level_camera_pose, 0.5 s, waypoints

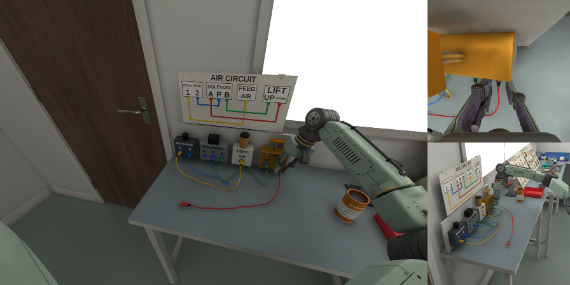R 284 446 477, -24 96 12, 95 26 -18, 26. Base. Camera 520, 0 55 83, 100 0 0
R571612369476596512595526482026 B500500500

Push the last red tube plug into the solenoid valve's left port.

R543604354483595526595509529026
